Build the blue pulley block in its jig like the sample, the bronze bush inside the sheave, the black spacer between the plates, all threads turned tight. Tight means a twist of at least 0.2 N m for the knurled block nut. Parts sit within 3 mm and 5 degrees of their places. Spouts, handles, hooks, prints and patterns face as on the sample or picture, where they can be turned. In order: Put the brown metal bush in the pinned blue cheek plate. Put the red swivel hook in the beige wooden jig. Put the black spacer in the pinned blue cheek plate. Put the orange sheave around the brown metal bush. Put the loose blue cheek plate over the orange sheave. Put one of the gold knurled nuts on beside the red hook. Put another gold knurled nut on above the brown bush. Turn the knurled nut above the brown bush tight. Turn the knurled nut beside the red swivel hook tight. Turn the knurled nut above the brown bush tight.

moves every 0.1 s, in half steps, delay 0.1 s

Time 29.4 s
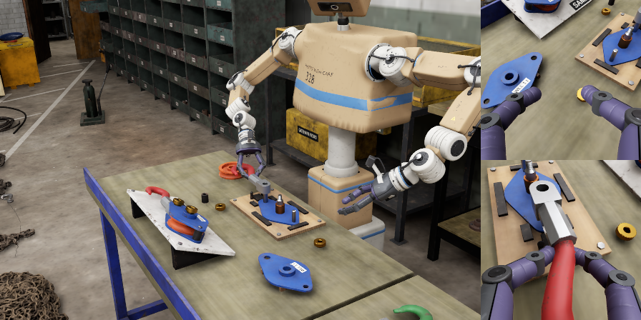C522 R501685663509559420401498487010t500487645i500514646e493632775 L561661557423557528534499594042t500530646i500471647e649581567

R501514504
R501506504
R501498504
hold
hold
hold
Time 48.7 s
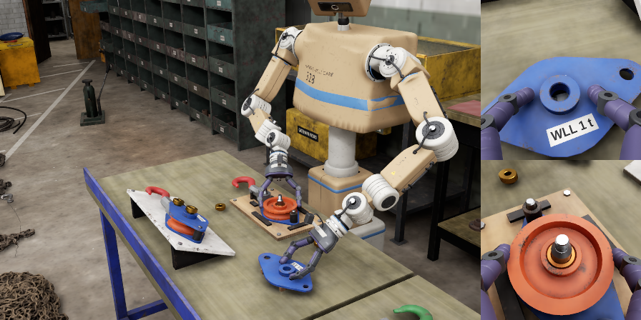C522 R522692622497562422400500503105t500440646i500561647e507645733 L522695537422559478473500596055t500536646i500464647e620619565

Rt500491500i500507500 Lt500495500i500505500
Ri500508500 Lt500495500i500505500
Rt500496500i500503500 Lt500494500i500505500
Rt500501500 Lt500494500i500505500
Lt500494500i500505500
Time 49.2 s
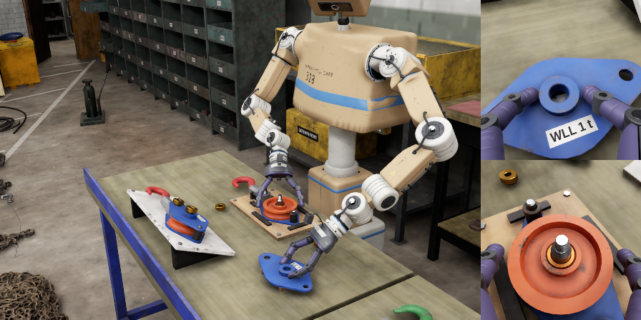C522 R522691622497562421400500503122t500431646i500569647e507645734 L522695537422559479473500596046t500531646i500468647e620620565

Lt500494500i500501500
Lt500497500
Lt500487496i500519495
L503500501t500476490i500536485
Lt500468484i500547476
R502492506 L503490503
R502482514 L503474503t500469485i500546477
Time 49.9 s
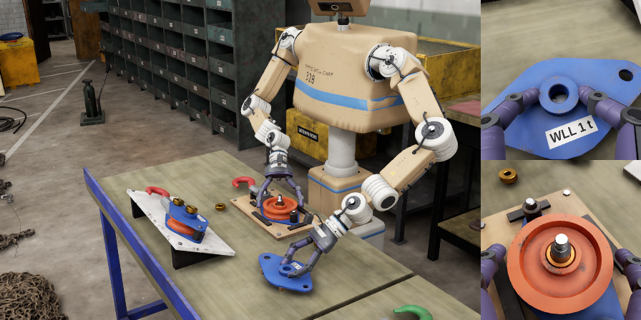C522 R522692622497562422400500503118t500432646i500568647e507645734 L522695537422559479474500596037t500525646i500471646e620620565

R501468529 L502452514500502500500t500469486
R499452544e474492531 L500430534
R481450552500496500500 L501430563
R450458549498488501500 L501446590499502503500
R420474539496482501500 L502464608
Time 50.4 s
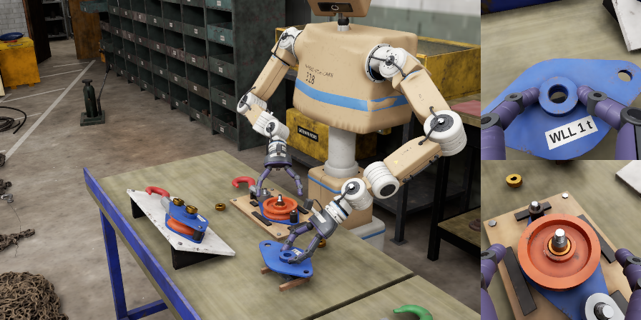C522 R521684630498562422400500503118t500432646i500568647e503644741 L522685543423560479474500597037t500524645i500471646e625613563

R401488533496480499500 L501472611500504500500
R394496529496478499500e447448525 L501472611
R389500528496476499500 L501474611501504502500
R391508527496478499500 L503474612e490524509
R395518526497478499500 L503474612501504502500e485530511
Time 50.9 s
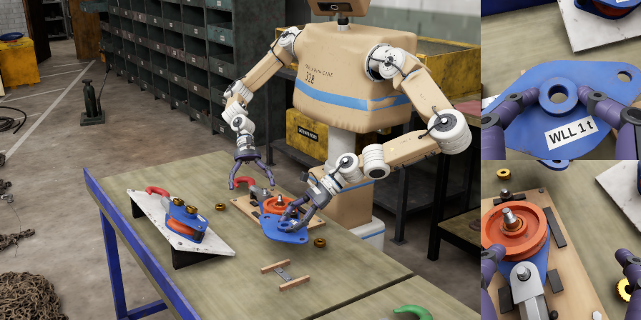C522 R497681638512559420401500485118t500432646i500568647e490633750 L523679570422560481476501597037t500524645i500471646e628615564

R403530526497480499500 L501472613
R415540522496482499500 L501476611
R434538518496486499500 L502480608500502500500
R456528514498492501500 L502486606501504502500
R476514510501496502500 L503492606
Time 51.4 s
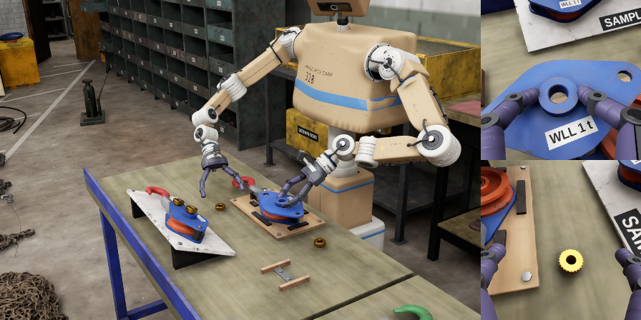C522 R474689644526556422405500469118t500432646i500568647e485625741 L523674597422560482478500598037t500524645i500471646e623628571

R492506507 L502496602e472616626
R497498505500500500500 L504500587498500501500e475590621
L502500568e486562603
L502498541498500501500e498536574
Le500516534
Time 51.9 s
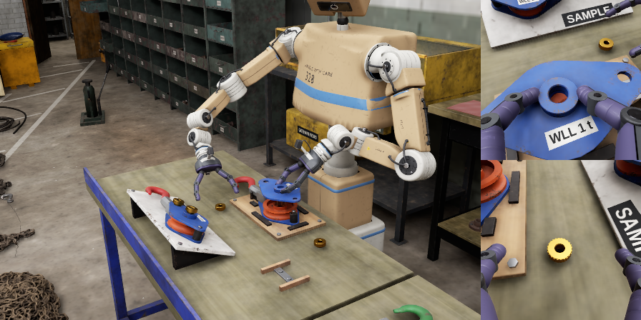C522 R471691645527556422406500467118t500432646i500568647e486623736 L523675620421559484480500598037t500524645i500471646e619652599

L503494503
L504494501500500500500
L503494501
hold
hold
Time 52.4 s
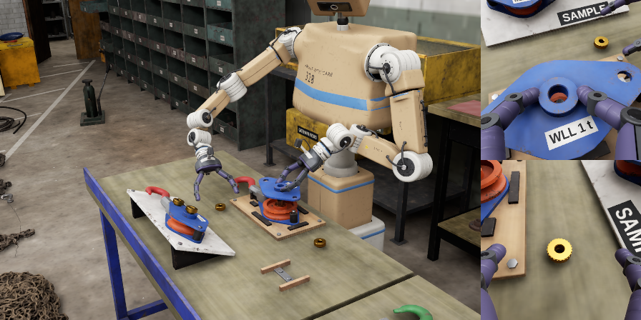C522 R471691645527556422406500467118t500432646i500568647e486623736 L524675622421560484480500598037t500524645i500471646e619654604

hold
hold
R507496502
hold
hold
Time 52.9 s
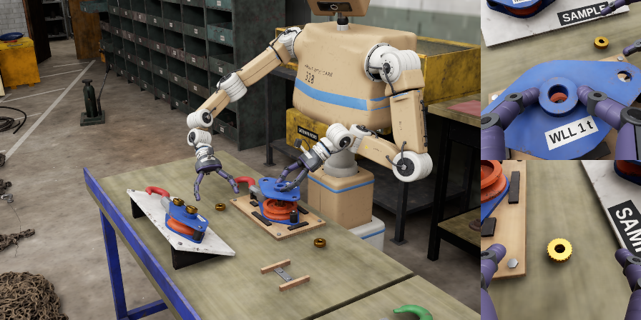C522 R471691645527556422406500467118t500432646i500568647e486623736 L523675622421560484480500598037t500524645i500471646e619654603

hold
R503498501t500505500i500496500
R503506497t500511500i500490500 L503496503499500504500
R506516492t500511499i500490499 L501502504498500507500
R508526485t500508499i500490499 L501514504499500509500
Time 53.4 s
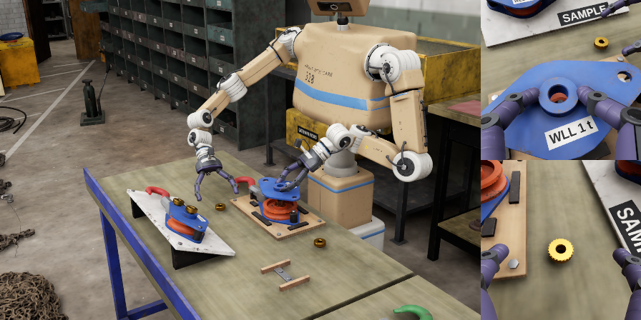C522 R471692644527556422406500467109t500438646i500563647e486624736 L523675622421559484480500598037t500524645i500471646e620654603

R511532480t500505500i500490500 L501524504
R511530480t500504500i500488500 L503532501499500504500
R508520485t500505500i500488500 L505536503
Rt500508501i500489500 L505532503
R504510499501502504500t500510501i500488500 L503522501
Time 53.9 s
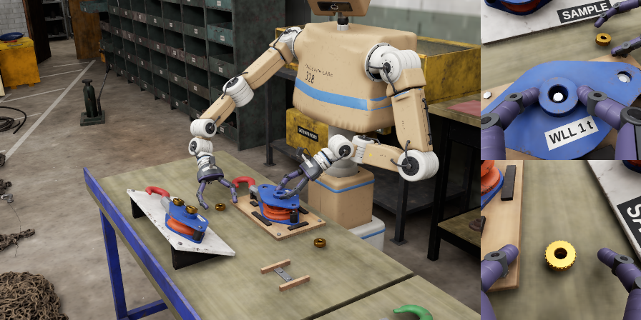C522 R472698640529555422406501466085t500446645i500548647e492624722 L523681622418555483480500598037t500524645i500471646e622651599

Rt500511501i500495500 L501510502
Rt500511501i500495500
Rt500512500i500496500
R498508501t500513500
Rt500513500i500498500
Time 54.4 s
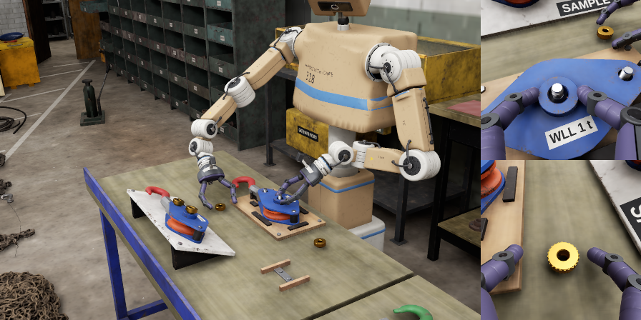C522 R473698640530555422406503466067t500451646i500536647e493624720 L523686622418555483480500598037t500524645i500471646e622651598

Rt500513500
hold
Rt500506500i500492499
Rt500515499i500478495
Rt500528495i500464486
Rt500536492i500461481
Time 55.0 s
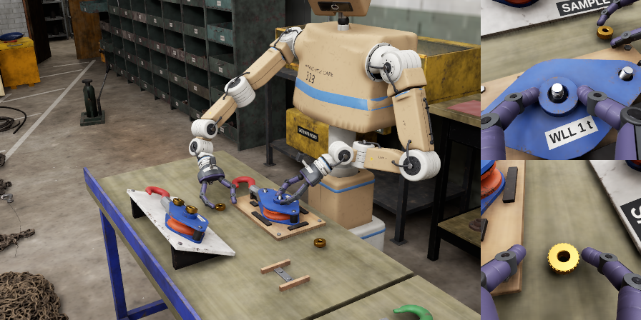C522 R473698639530555422406503466055t500454646i500526646e493624720 L523686622418555483480500598037t500524645i500471646e622651598

Rt500503501i500519505
Rt500497502i500529508
Ri500533507
Ri500515502
Ri500500499 Lt500470486i500544478
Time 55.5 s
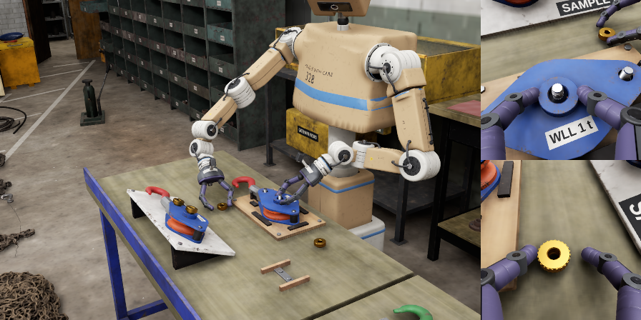C522 R472699639528556422406500467052t500466646i500535648e493625721 L523686622418555483480500598037t500524645i500471646e622651598

R504488505i500494499 L501498502t500485495i500523493
R504474507t500500499 L501496502t500501500i500500501
R501460510503498501500 L508490504t500502500i500498500
R500450515505492503500 L517478507t500504500i500496500
R499456517508484506500 L534466508499500498500t500510500i500493499
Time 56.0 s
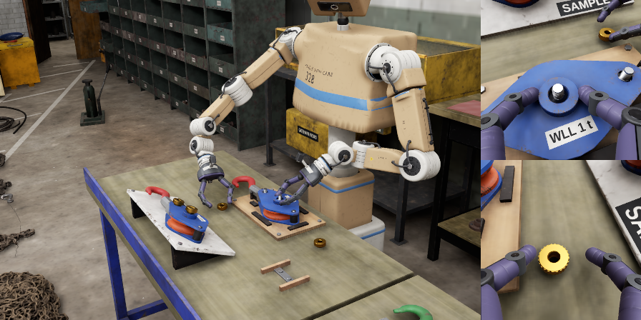C522 R472696640527557422406500467052t500466646i500534647e490624726 L523686622418555483480500598041t500526646i500469647e623651598

R498472520511478509500 L551452509499502498500t500509500i500495500
R495488518511480509500 L551458497498508492500i500498500
R496492514510484505500 L537476478493518485500
R498494507506490505500 L521494466490526480500
L513502462488530476500
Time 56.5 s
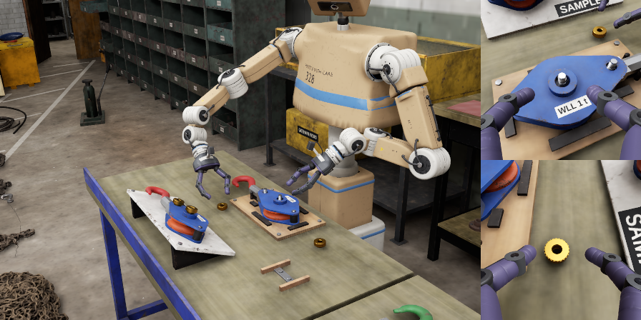C522 R471691644535564432412498453052t500465646i500534647e487616721 L533677622420559487486503599055t500536646i500464646e630648596

L510504465488530476500e456360346
R504496505 L515508462488530476500e447342364
L520512456490528474500e455358403
L526516454489528472500
L525516452489528470500
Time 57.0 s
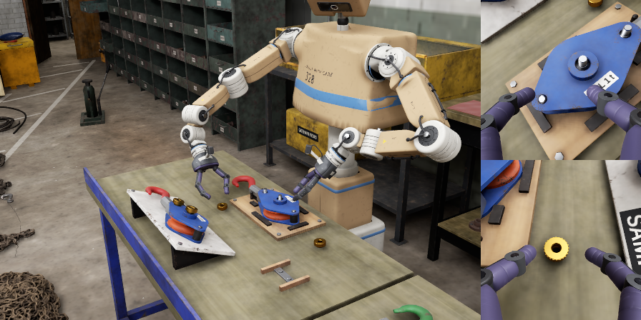C522 R470690644535566433413498451052t500465646i500534647e488615720 L535679612431572500514513598055t500536646i500464647e621619565

L522516456491528471500
L517514455491528471500
L514510456489530472500
L512508459487530473500
L511508461490528474500
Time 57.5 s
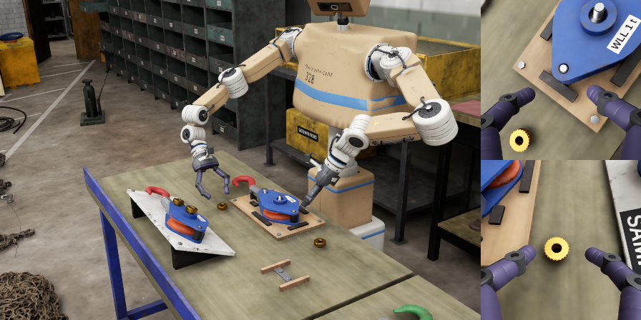C522 R471690644535566433413497451052t500465646i500534647e488615720 L540683600450586507541517590055t500536646i500464647e616605559

L511508461490528474500
L511508461488530474500
L511508461488530474500
L511508461488528474500
L512508463488528476500e453486502
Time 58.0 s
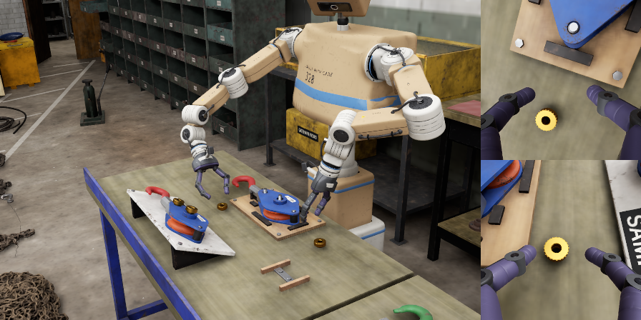C522 R471690644535566433413497451052t500465646i500534647e488615720 L543686589472596508566513574055t500536646i500464647e608602559

L512510463488528476500e451484503
L512508463488528476500
L510506465488526476500
L509504470492524480500
L509504481493516485500
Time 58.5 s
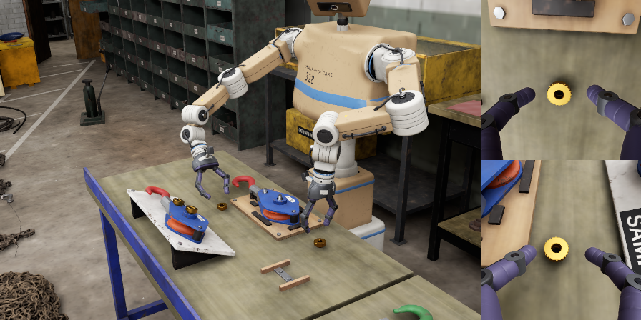C522 R471690644535566433413497451052t500465646i500534647e487615721 L546689579493600503584504555055t500536646i500464647e597599560

L505500490496508493500
hold
hold
hold
hold
hold
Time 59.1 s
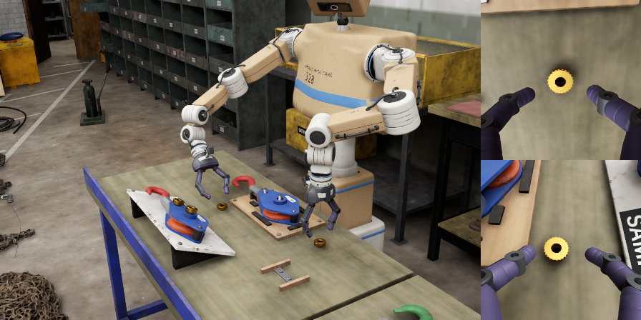C522 R470690644535566433413497451052t500465646i500534647e487615721 L548690576500600500588500548055t500536646i500464647e593599560

R504494507
R505494509
hold
hold
L501498502
R508496504
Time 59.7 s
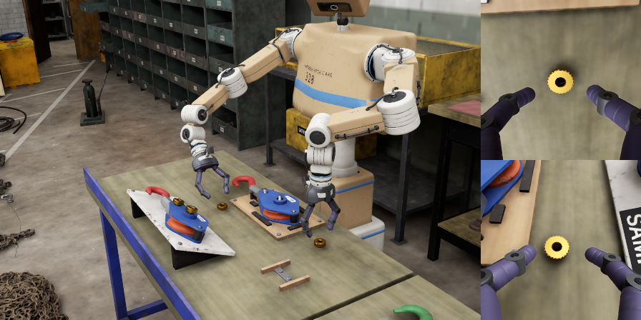C522 R470690644535566433413497451052t500465646i500534647e487615722 L547690576500600500588500548055t500536646i500464647e593599561

R511506501501500497500
R513520496501500496500
R516530491499500496500
R515536487
R508532487500502500500
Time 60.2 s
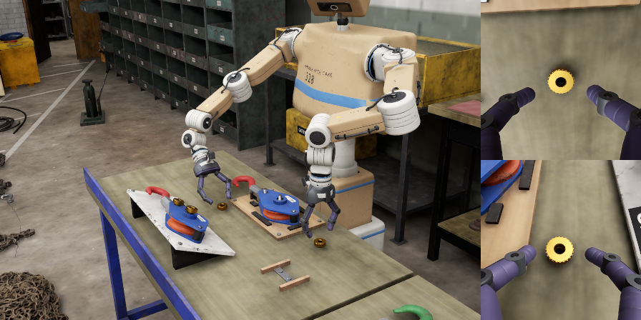C522 R472695642537565434413500451052t500465646i500534647e492617716 L547690576500600500588500548055t500536646i500464647e593599561

R514520491500500500500e521536508
R516508497499500498500e507522515 L501496504
R514500504e501510510
Rt500498501
Rt500496502
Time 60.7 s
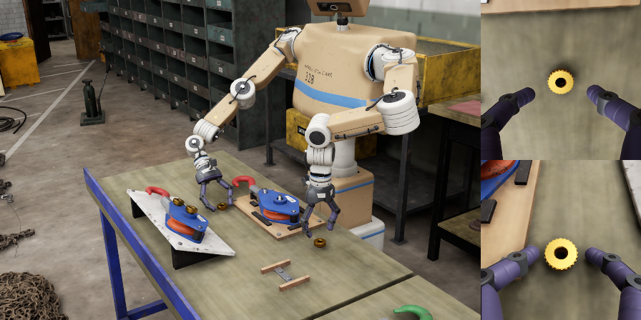C522 R474700640538565434413501451048t500469645i500534647e496624715 L547690576500600500588500548055t500536646i500464647e593599561

Rt500503502i500495500
R506498506t500504501
Rt500505500i500495500
Rt500506500i500494500
Rt500506500
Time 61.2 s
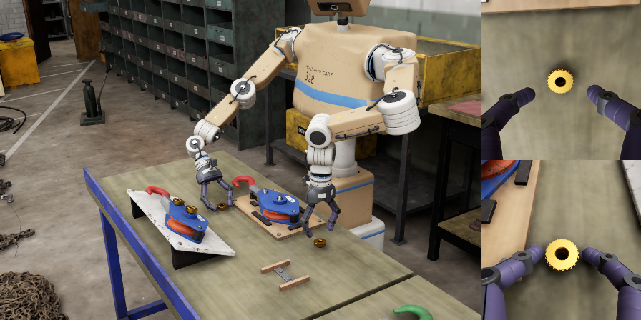C522 R474700640538565434413501451040t500473646i500530647e496624716 L548690576500600500588500548055t500536646i500464647e593599561

Rt500506500i500494500
Rt500506500i500494500
R506496506t500506500i500494500
Rt500504498i500494498
Rt500509496i500485495
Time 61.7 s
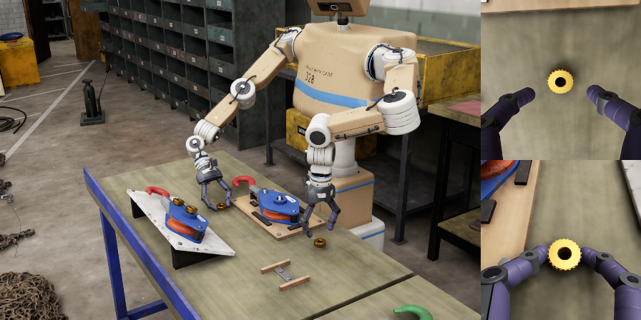C522 R474700640538565434413500451030t500480647i500527648e496624716 L548690576500600500588500548055t500536646i500464647e593599561

Rt500514494i500477492
Rt500515494i500475491
R504494507t500515494
R502482506
R504466507498502501500
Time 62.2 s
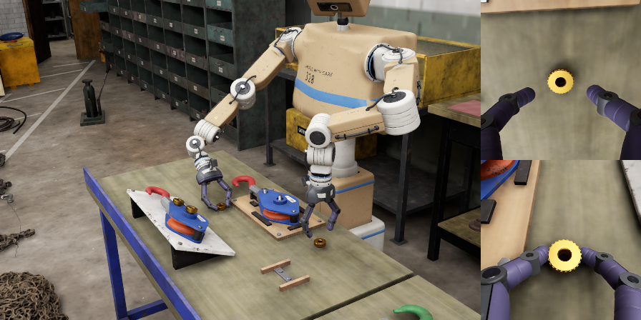C522 R474700640538565434413501451027t500481646i500525646e496624716 L548690576500600500588500548055t500536646i500464647e593599561

R514442506498504501500e424432559
R528426508498504501500e439440565
R557420508498506501500e450458576
R582430508500514500500e464476580
R599444509499518498500
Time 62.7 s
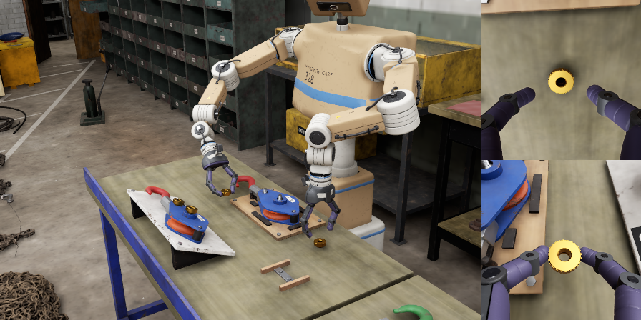C522 R481686640533564431410499456027t500481646i500525646e481611732 L547690576500600501588500548055t500536646i500464647e593598561

R605458509497518499500
R604478510497518499500
R599492507499518498500
R582500508499516498500e511526501
R563500506499510498500
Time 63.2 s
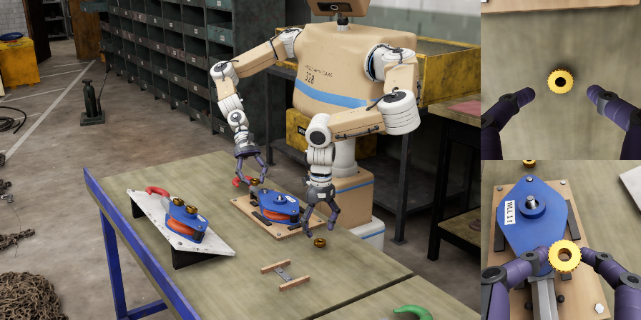C522 R506679642521564426404500472027t500481646i500525646e479614745 L548690576500600500588500548055t500536646i500464647e593599561

R535500504500506500500
hold
R503498503
hold
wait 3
R498500501
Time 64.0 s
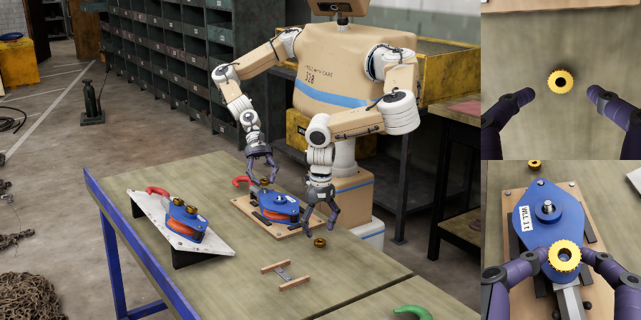C522 R512680642518564425403500476027t500481646i500525646e480616744 L547690576500600500588500548055t500536646i500464647e593599561

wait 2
R501496502
hold
R501498502 L501498504i500501500
R505506503 L501506502498502501500t500495500i500508499
R507512502 L501516502t500500501i500501500
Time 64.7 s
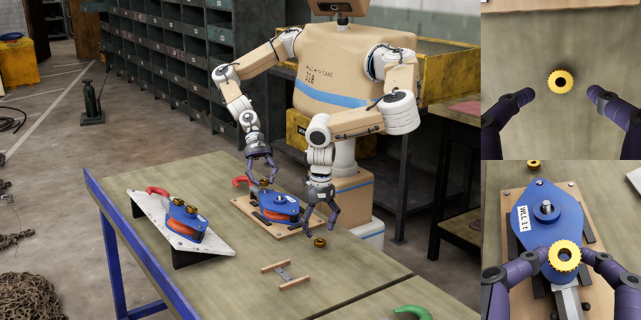C522 R511680641518564425403500476027t500481646i500525646e480617744 L548690576500600500588500548055t500536646i500464647e593599561

R505516503 L503528501t500493499i500510498
R503514501 L503534501t500501500i500498500
R501512502 L503530501t500501500
R501510502 L501522504i500495501
R501506504 L501510504
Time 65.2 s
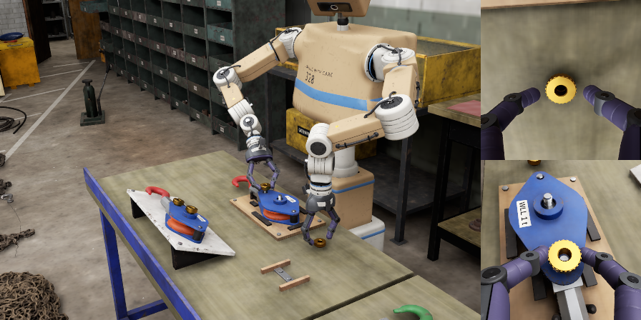C522 R512684641518564425403500476027t500481646i500525646e482619744 L548697575500600500588500547048t500533646i500469646e592602562

hold
hold
Rt500511496i500482495 Lt500495500i500505500
Rt500504499i500494499 L501498502
Rt500499500i500501500 Lt500495500
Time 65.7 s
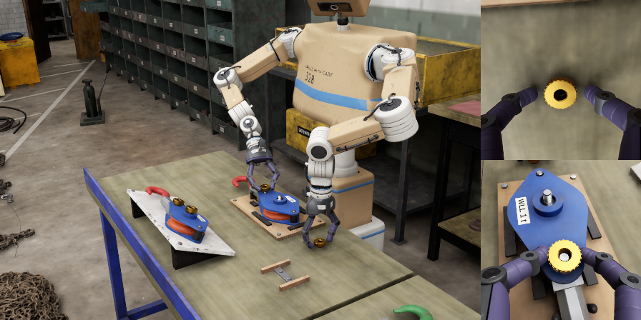C522 R512685641518564425403500476027t500481646i500525646e482620744 L548699576500600500588500547047t500532646i500468646e592603562

Rt500497500i500503500 Lt500495500i500505500
Rt500495500i500504500 Lt500495500i500505500
Rt500488500i500507500 Lt500495500i500505500
Rt500490500i500505500 Lt500495500i500505500
Rt500494500i500501500 Lt500495500i500505500
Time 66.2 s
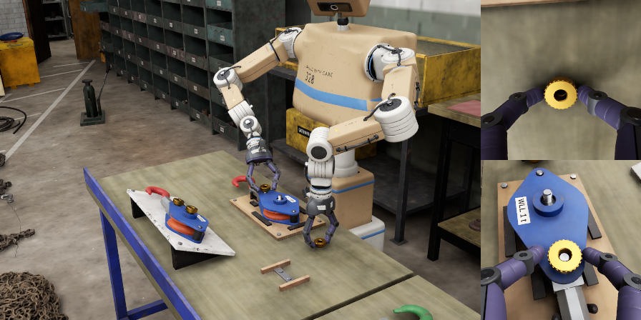C522 R512685641518564425403500476043t500472646i500532647e482620744 L548699576500600500588500547032t500524646i500475646e592604562

Lt500499500i500501500
Ri500498500 Lt500494498i500510497
Lt500488496i500518494
Lt500485494i500523491
R499496504 L501494502
R499486511 L501478502t500484494i500523491
R496474522 L500460506500502500500
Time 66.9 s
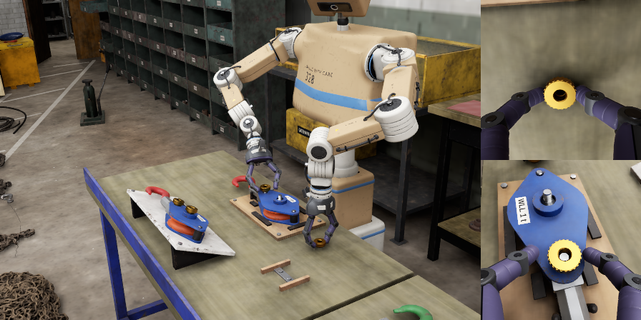C522 R512685641518564425403500476046t500469646i500531647e482620744 L548699575500600500588500547028t500522646i500477646e592604562

R492456536 L492438521500504500500e486462496
R486446550498502501500 L479428540500506500500e465444501
R475444568498510501500 L462428566500510500500e435440514
R468450585497520499500 L454436588499514498500e417446528
R460456594496528499500 L449444598499516498500e407448539
